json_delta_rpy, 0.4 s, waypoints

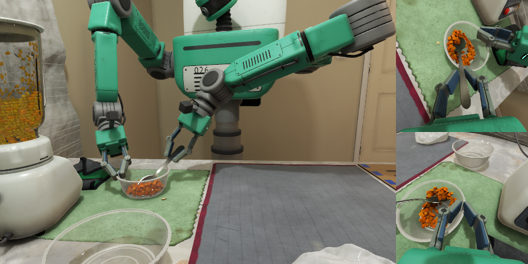R 564 -137 53, 60 57 -56, 60 -78 -14, 3. L 467 -40 74, 41 -46 -79, -3 -87 49, 13. Base. Camera 1014 226 266, -92 -33 -21, -33 94 -3

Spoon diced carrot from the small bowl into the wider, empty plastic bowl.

{"right": {"position": {"x": -0.3, "y": -0.3, "z": 0.0}, "rotation": {"roll": -0.1, "pitch": 0.1, "yaw": 0.1}, "grip": 0.00}, "left": {"position": {"x": -1.7, "y": -0.1, "z": -3.1}, "rotation": {"roll": 14.4, "pitch": -7.6, "yaw": -7.6}, "grip": 0.06}, "base": {"forward": 0.0, "left": -0.1, "turn_left": 0.0}}
